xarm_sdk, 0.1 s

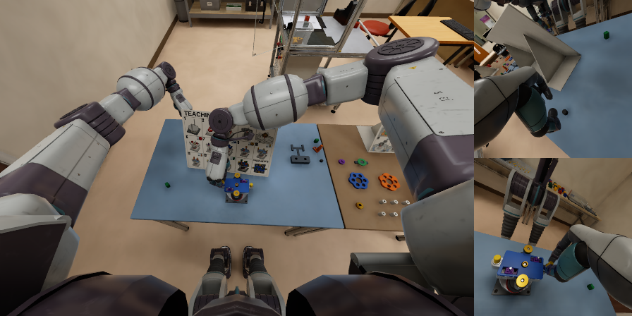R 340 66 140, -6 0 -100, -93 36 5, 0, tips 25 44 153, 27 70 155, 9 56 79. L 728 277 71, 0 -1 -100, 68 73 -1, 13, tips 24 -35 133, 26 -82 135, 9 -54 93. Base. Head 0 60. Camera 99 0 748, 50 0 -87, 0 -100 0
right.set_servo_cartesian([340.2, 65.7, 140.3, 176.9, -1.3, -111.3])
right.set_gripper_position(0)
right.move_thumb(25.2, 43.8, 153.1)
right.move_index(26.8, 70.3, 155.1)
right.move_middle(8.7, 55.5, 78.8)
left.set_servo_cartesian([727.7, 276.8, 70.9, -179.5, 0.1, 137.0])
left.set_gripper_position(92)
left.move_thumb(24.0, -34.7, 133.0)
left.move_index(25.9, -81.8, 134.9)
left.move_middle(8.8, -54.2, 93.3)
base.move(0.0, 0.0, 0.0)
head.move(0.0, 60.2)

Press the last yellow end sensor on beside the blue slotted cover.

right.set_servo_cartesian([340.4, 65.8, 138.1, 176.9, -1.3, -111.4])
right.set_gripper_position(3)
right.move_thumb(30.2, 67.0, 144.9)
right.move_index(28.3, 48.2, 145.2)
right.move_middle(8.8, 54.7, 79.4)
left.set_servo_cartesian([727.4, 276.8, 71.2, -179.5, 0.1, 137.0])
left.set_gripper_position(90)
left.move_thumb(23.9, -34.0, 132.7)
left.move_index(25.9, -81.5, 134.7)
left.move_middle(8.8, -54.9, 92.8)
base.move(0.0, -0.1, 0.0)
